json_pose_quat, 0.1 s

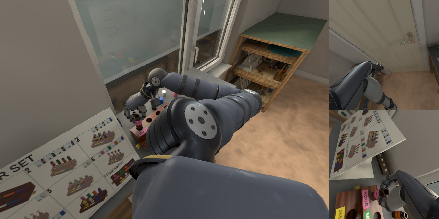R 282 -460 130, 0 0 -100, 94 33 0, 22, tips 15 27 124, 24 64 125, 6 65 125, -10 42 56, -22 42 51. L 440 320 475, 0 0 -100, -100 0 0, 96, tips 15 12 123, 21 -106 124, 4 -106 125, -13 -107 122, -28 -104 102. Base. Head -77 46. Camera 68 -79 624, 16 -68 -72, -97 -22 0
{"right": {"position": [0.282, -0.460, 0.130], "rotation": [0.000, -0.579, -0.815, 0.002], "gripper": 0.022, "thumb": [0.015, 0.027, 0.124], "index": [0.024, 0.064, 0.125], "middle": [0.006, 0.065, 0.125], "ring": [-0.010, 0.042, 0.056], "little": [-0.022, 0.042, 0.051]}, "left": {"position": [0.440, 0.320, 0.475], "rotation": [0.000, 0.707, -0.707, 0.000], "gripper": 0.096, "thumb": [0.015, 0.012, 0.123], "index": [0.021, -0.106, 0.124], "middle": [0.004, -0.106, 0.125], "ring": [-0.013, -0.107, 0.122], "little": [-0.028, -0.104, 0.102]}, "base": [0.000, 0.000, 0.000], "head": [-1.345, 0.804]}

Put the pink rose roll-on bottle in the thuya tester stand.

{"right": {"position": [0.282, -0.460, 0.127], "gripper": 0.007, "thumb": [0.017, 0.045, 0.118], "index": [0.022, 0.055, 0.123], "middle": [0.006, 0.056, 0.121], "ring": [-0.010, 0.043, 0.056], "little": [-0.021, 0.041, 0.052]}, "head": [-1.344, 0.804]}
